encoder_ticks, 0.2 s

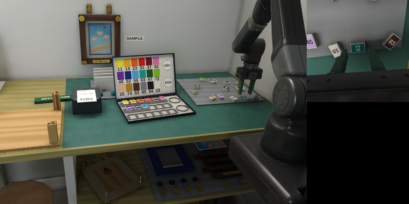R joints 11 51 86 0 43 -8, 550 -164 854, 0 0 -100, -6 -100 0, 43. Torso joints 487. Base. Camera -512 598 1382, 86 -25 -45, -25 -97 5
2176,2629,3027,2049,2536,1958,43,487,0,0,2048

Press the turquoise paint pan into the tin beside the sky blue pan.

2176,2645,3025,2050,2522,1958,43,487,0,0,2048
